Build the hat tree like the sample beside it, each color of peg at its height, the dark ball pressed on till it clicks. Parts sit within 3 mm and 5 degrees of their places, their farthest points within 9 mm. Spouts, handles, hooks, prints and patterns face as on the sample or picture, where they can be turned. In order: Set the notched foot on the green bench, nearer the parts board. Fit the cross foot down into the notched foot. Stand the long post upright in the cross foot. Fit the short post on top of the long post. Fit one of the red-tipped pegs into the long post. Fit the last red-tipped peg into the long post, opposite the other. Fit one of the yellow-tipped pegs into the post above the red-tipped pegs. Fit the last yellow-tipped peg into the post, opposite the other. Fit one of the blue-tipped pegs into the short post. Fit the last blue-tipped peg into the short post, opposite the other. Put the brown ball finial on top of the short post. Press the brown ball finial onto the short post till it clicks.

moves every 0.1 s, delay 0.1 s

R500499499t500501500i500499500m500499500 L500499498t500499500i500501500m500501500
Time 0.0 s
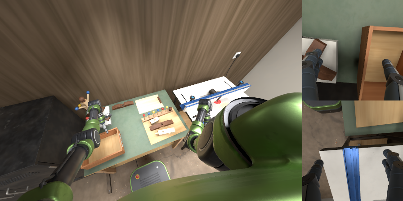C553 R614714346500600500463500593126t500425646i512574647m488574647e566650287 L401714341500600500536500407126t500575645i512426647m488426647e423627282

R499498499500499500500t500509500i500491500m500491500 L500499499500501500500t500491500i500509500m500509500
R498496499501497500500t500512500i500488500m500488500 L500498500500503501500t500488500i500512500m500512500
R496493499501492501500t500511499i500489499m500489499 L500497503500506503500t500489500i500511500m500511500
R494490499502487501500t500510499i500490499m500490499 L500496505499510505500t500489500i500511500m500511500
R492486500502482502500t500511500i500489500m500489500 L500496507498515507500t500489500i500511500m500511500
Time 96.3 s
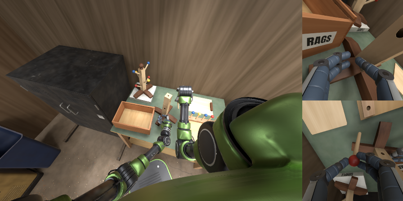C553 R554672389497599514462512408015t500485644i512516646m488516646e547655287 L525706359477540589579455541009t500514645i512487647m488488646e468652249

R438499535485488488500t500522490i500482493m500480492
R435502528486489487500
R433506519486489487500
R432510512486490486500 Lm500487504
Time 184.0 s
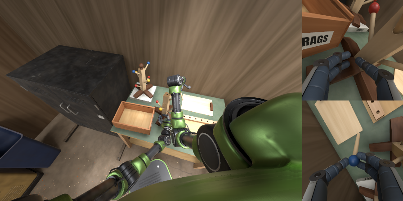C553 R557656399527594520441533426014t500485644i512517646m488516646e540650302 L526705360477539589580456540010t500514645i512487647m488487646e470651251

R433498525492494489500 Lm500490504
R432498518491495489500
R431497510491496488500
R431494502489497487500
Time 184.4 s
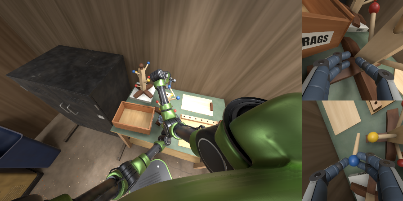C553 R534655408538591513450532419014t500485644i512517646m488516646e529643313 L526706360477539589580456541009t500514645i512487647m488488647e470651251

R432491495488498486500 Lm500489503
R437487488487499484500
R443485483486500483500 Lm500488503
R453486480485500483500
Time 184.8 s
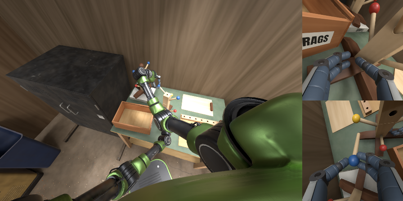C553 R512652406554584501458528414014t500485644i512517646m488516646e514633319 L526706360477539589580456540009t500514645i512487647m488488647e470651251

R464488480485501483500
R476491481487501485500
R486495485490502488500
R494498489493501492500 Lm500487503
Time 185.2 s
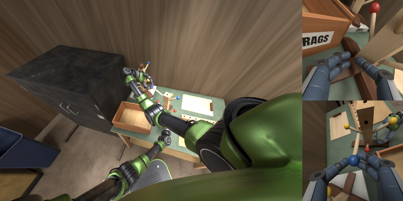C553 R499648396569571488463521409014t500485644i512517646m488516646e505625320 L526706358475539589579456542009t500514645i512487647m488488647e472651248

R498500493495501495500
R501501496
hold
hold
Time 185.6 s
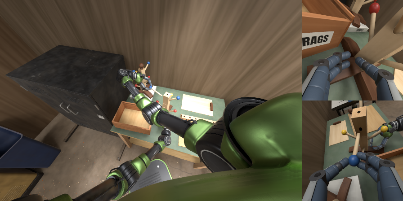C553 R498647394574566484463519409014t500485644i512517646m488516646e504624320 L525706359475539589579456542009t500514645i512487647m488488647e472651248

hold
Lm500487503
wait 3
R501500500
R502500499
hold
Rt500521491i500480491m500480491
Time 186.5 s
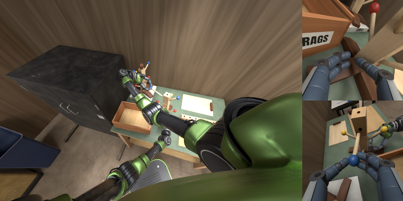C553 R499648396573566483462518409014t500485644i512517646m488516646e504625321 L526706360477539589580456540010t500514645i512487647m488487647e470651251

hold
Lm500487503
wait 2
R502500500 Lm500486503
R504500499499501499500
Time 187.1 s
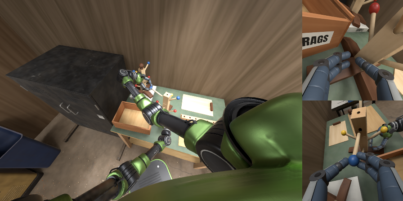C553 R499648396573566483462519409014t500484644i512516646m488515646e504625321 L526706360477539589580456540010t500514645i512487647m488487647e470651251

R507500498499503499500
R509500497498504499500
R509501496
R509501495
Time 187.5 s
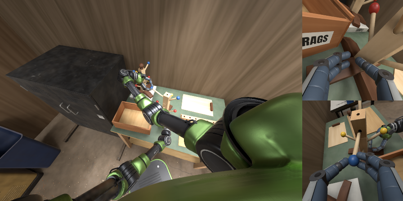C553 R501647395573565479459518410014t500484644i512516646m488515646e505625322 L526705360477539589580456540010t500514645i512487647m488487647e470651251

R509502494499501500500
R509501494500501500500 Lm500487503
R509500494501501501500
R508497495502500503500
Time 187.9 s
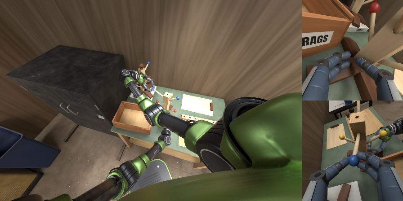C553 R504648393573565478458517411014t500484644i512516646m488515646e507628320 L526705360477539589580456540010t500514645i512487647m488487646e470651251

R508496495502500504500
R508495495502500504500
R509495495502500504500
R509495494503500504500
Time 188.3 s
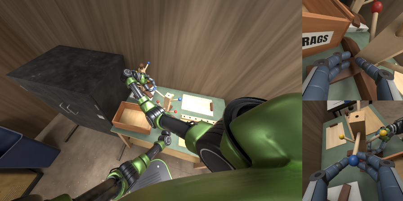C553 R506647391570568480457517411014t500484644i512516646m488515646e508630319 L526705360477539589580456540010t500514645i512487647m488487646e470651251

R508495494503500504500 Lm500487504
R508495494502500503500
R508496495502500503500
R507497496
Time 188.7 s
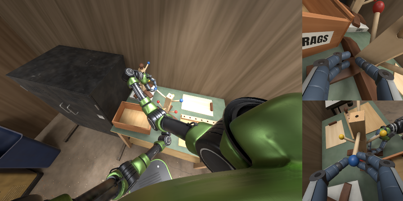C553 R508645388567572483458519411014t500484644i512516646m488515646e512634314 L526706358475539589579456542010t500514645i512487647m488487647e472651248

R505499497501500502500
hold
hold
hold
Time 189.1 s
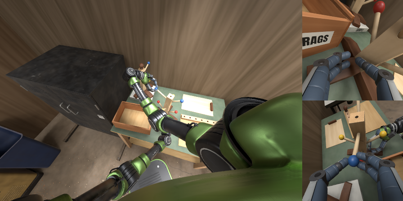C553 R509644387566574485458519411014t500484644i512516646m488515646e512635314 L526706358475539589579456542009t500514645i512487647m488488647e472651248

R504502498500501501500t500525488i500478490m500478489 Lm500486504
R506501497501501502500t500528485i500475488m500475487
R508499495502501504500t500529485 Lm500485504
R509496494504501506500
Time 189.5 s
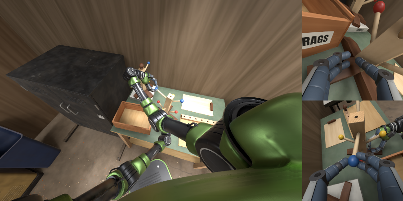C553 R510644386564576485457519412013t500484644i512515645m488514645e513635313 L526706358475539589579456542009t500514645i512487647m488488647e472651248

R511493493506500509500
R514492492508500512500
R516493491508500513500
R516493491508500513500 Lm500485503
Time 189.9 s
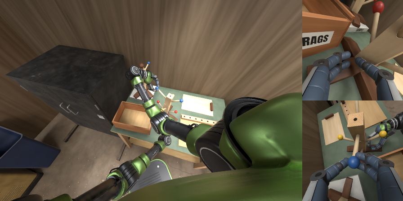C553 R513641384554584492454521414008t500487644i512514645m488511644e517639310 L526706358475539589579456542010t500514645i512487647m488488647e472651248

R514494492508500512500m500480491
R514497492507500510500 Lm500485503
R514501492506500509500
R513503493505500507500
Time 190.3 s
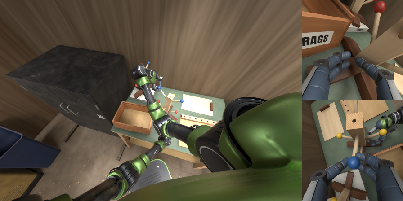C553 R516638382542591499452522415008t500487644i512514645m488510644e521642308 L526706359475539589579456542009t500514645i512487647m488488646e472651248

R512506494503500505500 Lm500484504
R510507495502500503500
R508507496
R506507497
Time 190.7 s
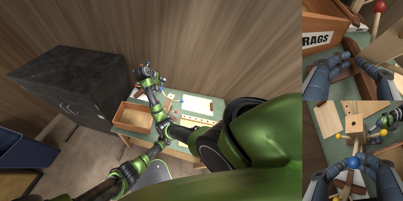C553 R518639381538593502451522416008t500487644i512514645m488510644e523644306 L526706359475539589579456542009t500514645i512487647m488488647e472651248

Lm500484504
hold
hold
R504506501 Lm500483504
R505508502
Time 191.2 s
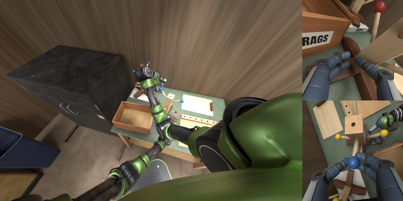C553 R519639380537593503450522416008t500487644i512514645m488510644e524645305 L526706359475539589579456542010t500514645i512487647m488488647e472651248

R506510502
R506511502
R506509502500500500500
hold
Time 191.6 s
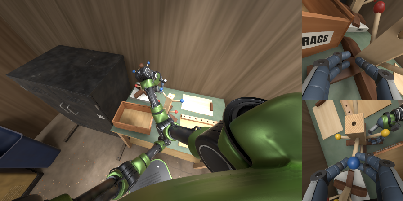C553 R519641381537593502450522416008t500487644i512514644m488510644e524645306 L526706359475539589579455542009t500514645i512487647m488488647e472651248

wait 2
R503503499t500521490i500482493m500486494
R501501499t500507497i500493498m500495498
R501500500t500499500i500501500m500501500
Rt500498500i500502500m500502500
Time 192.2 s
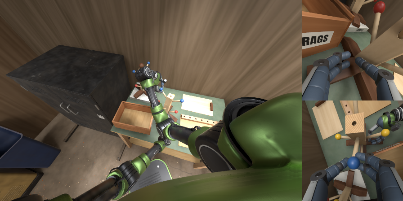C553 R519641381537593502450522416010t500485644i512514644m488511644e524645306 L526706359475539589579456542010t500514645i512487647m488487647e472651248

R501501500t500498500i500504500m500503500 Lm500483504
Rt500497500i500504500m500504500
Rt500490500i500510501m500512501
Rt500491501i500509502m500514502
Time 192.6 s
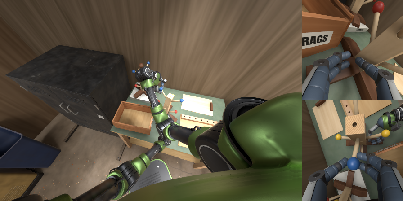C553 R520641383537593502449522417018t500482644i512518644m488515645e523645307 L526705360477539589580456540010t500514645i512487647m488487647e470651251

Ri500505502m500509502
Rt500497501i500502501
Lm500484503
hold
hold
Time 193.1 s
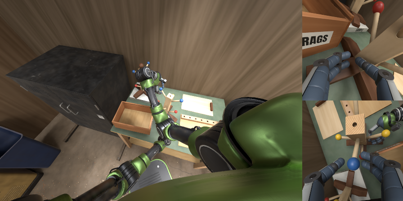C553 R520641383537593502449522417035t500473645i512525646m488526647e523645307 L526705361477539589580456540010t500514645i512487647m488487647e470651251

hold
R498496500t500491500i500509500m500508500 L497506498
R496492500t500490500i500511500m500510500 L497503498m500484504
R497483497502500501500i500509500 L497497498500500500500
R501475493504501501500t500496500 L497490497501500502500
R513469488506503502500 L496482495503499506500m500487503
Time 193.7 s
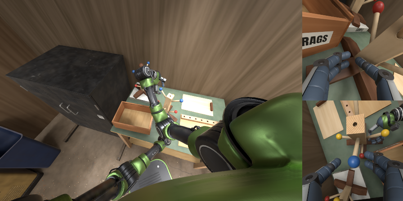C553 R519637383537593503449523417054t500464645i512535646m488535647e522643308 L525705360477540589580456541012t500514645i512487647m488483648e469652249

R527469484507505503500 L495477493506498510500m500493501
R545478484508507504500 L495474492508497515500m500508498
R557490488508509504500 L494475491509496519500m500513497
R565503494507510503500 L493476490509496521500m500512497
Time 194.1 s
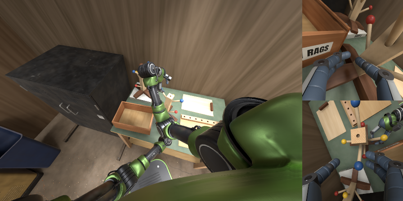C553 R530629376533594509444528422055t500463645i512536646m488536647e528646305 L525698356469530590584464541015t500514645i512487647m488477649e469654244

R567512499506511503500 L490477490509495522500m500507498
R567518501506511502500 L488477491509495523500
R566522501506512503500 L485477491509494523500
R565526499506512503500 L481476493508494523500
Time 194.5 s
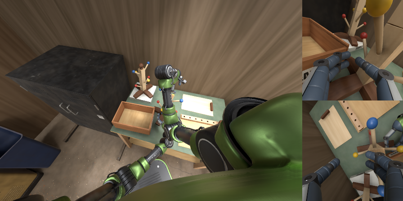C553 R553637377531594512433530432055t500463645i512536646m488536647e540654301 L521693354459511590589483543010t500514645i512487647m488486647e469658242

R564528497506512503500 L476476495508493522500
R563529494506512503500 L468476500508493518500
R563530492506512504500 L459476503507493514500
R562531489506512505500 L450477507507493506500
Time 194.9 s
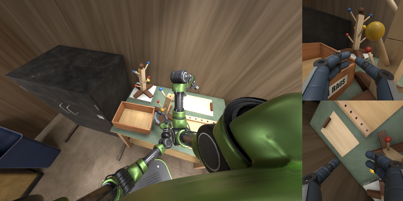C553 R572645376529595513424531443055t500463645i512536646m488536647e547656296 L514686352452494587588499548010t500514645i512487647m488486647e466659240

R561532486506513506500 L446477508506494497500
R560532482506513506500 L445479509506495488500
R560531479506513506500 L446481509506495482500
R559531476507513506500 L448483510506495479500
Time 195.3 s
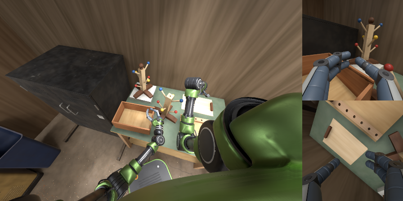C553 R594657373524596516414529457055t500463645i512536646m488536647e553659288 L497678355446488583584496554010t500514645i512487647m488486647e458661236

R558531474507513507500 L449484511506496477500
R557531472508513507500 L450487513506496477500
R557531470508513507500 L449489514506495476500
R556531468508513507500 L449490516506495476500
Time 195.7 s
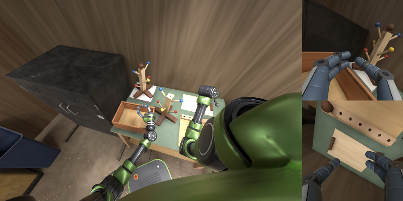C553 R617669364518596521406523475055t500463645i512536646m488536647e558661279 L477672360439499579575468557010t500514645i512487647m488486647e453662233

R555531467508513508500 L448492516506495476500
R554531466509513508500 L448492516506496477500
R554531465510513508500 L448492515506496477500
R552533465510514508500 L451493514506496479500
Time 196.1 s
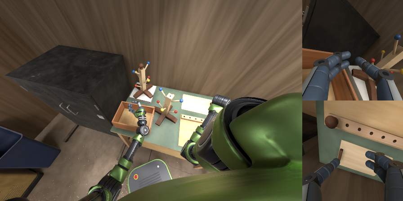C553 R633679355512596527402516490055t500463645i512536646m488536647e560661275 L461670365437510577562447558010t500514645i512487647m488486647e451662234

R548534467511514509500 L457494512506497481500
R540534473510512508500 L468496509505497486500
R531531479509510507500 L478497505503498491500
R519524487506507504500 L488498502502499495500
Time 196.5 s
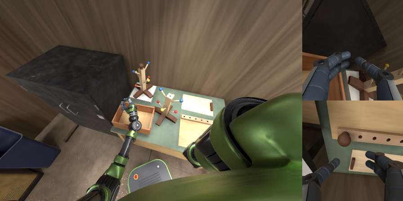C553 R650690344507593537400505506055t500463645i512536646m488536647e563661273 L446669370437520575545431556010t500514645i512487647m488486647e450662235

R510517493503504502500
hold
R501503498501501500500
hold
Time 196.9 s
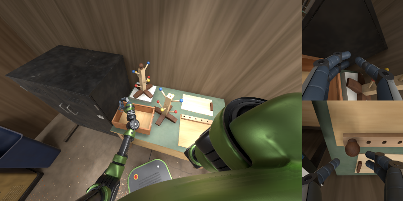C553 R655698342505591542401500513055t500463645i512536646m488536647e564661273 L443668371437521575542428555010t500514645i512487647m488486647e450662236

L500499499
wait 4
R499498498
hold
hold
hold
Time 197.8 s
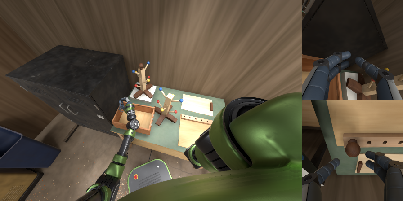C553 R656698341506591542401500513055t500463645i512536646m488536647e564661272 L443668371437521575542428555010t500514645i512487647m488486647e450661236

R500503499
R500508500
R500516501
R500522503500499500500
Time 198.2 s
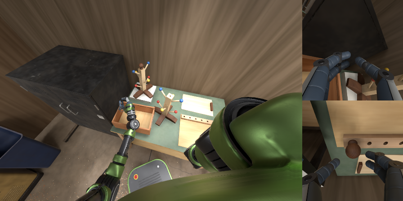C553 R656700342506591542401500513055t500463645i512536646m488536647e564661272 L443668371437521575542428555010t500514645i512487647m488486647e450661236

R500521503
R500516503
R500509501500500500500
hold
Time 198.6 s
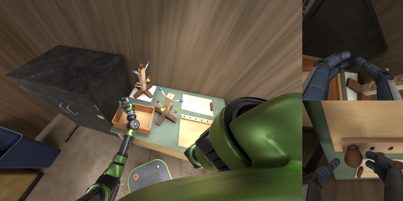C553 R656706343505591542401500512055t500463645i512536646m488536647e564661273 L443668371437521575542428555010t500514645i512487647m488486647e450661236

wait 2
Rt500504500i500496500m500496500
Rt500505500i500495500m500495500
Rt500505500m500495500
Rt500505500i500495500m500495500
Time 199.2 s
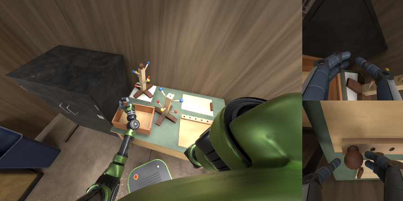C553 R656707343505591542401500512049t500467646i512533646m488532647e564661273 L443668371437521575542428555010t500514645i512487647m488486647e450662236

Rt500505500i500495500m500495500
Rt500505500m500495500
Rt500505500i500495500m500494500
Rt500505500i500495500m500494500
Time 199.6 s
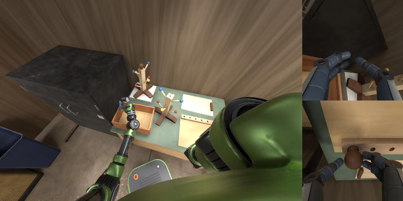C553 R656707343505591542401500512039t500472646i512528646m488528647e564661273 L443668371437521575542428555010t500514645i512487647m488486647e450662236

Rt500505500m500494500
Rt500506498i500496499m500495498
Rt500519493i500486496m500486495
Rt500531485i500476491m500476490
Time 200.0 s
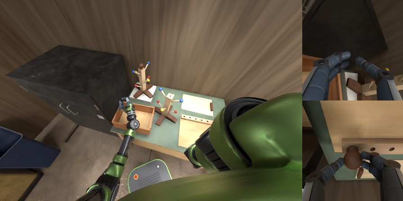C553 R656707343505591542401500512033t500475646i512526647m488524647e564661273 L443668371437521575542428555010t500514645i512487647m488486647e450662236

Rt500533483i500473489m500473489
Rt500532484i500472489
Rt500531485m500472489
hold
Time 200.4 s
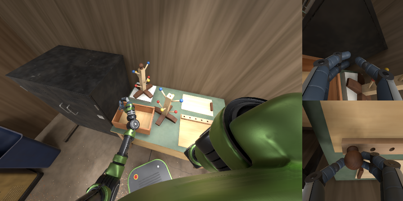C553 R656707343505591542401500512030t500478644i512526646m488524646e564661273 L443668371437521575542428555010t500514645i512487647m488486647e450662236

hold
R500496499
R500493499
R499486499
R498479500
R493471502500497500500
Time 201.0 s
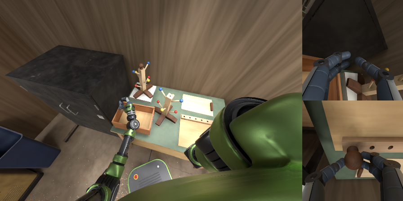C553 R656703343505591542401500512030t500478644i512526646m488524646e564661273 L443668371437521575542428555010t500514645i512487647m488486647e450661236

R486466506500493500500
R474461511500488501500
R463459516500484501500
R454458520500482501500
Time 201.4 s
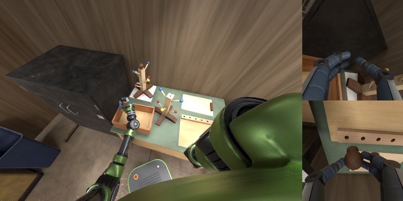C553 R648691347500591542400500501030t500478644i512526646m488524646e563661273 L443668371437521575542428555010t500514645i512487647m488486647e450661236

R449460522500480501500
R446461523501480501500
R445462522501480501500
R444462521502480501500
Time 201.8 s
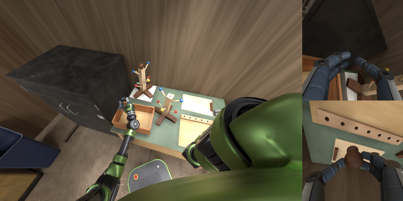C553 R630678354490591541402499478030t500478644i512526646m488524646e561661273 L443668371437521575542428555010t500514645i512487647m488486647e450661236

R443462520502480502500
R442462519502479502500
R442462518502479502500
R442463516502479501500t500530486
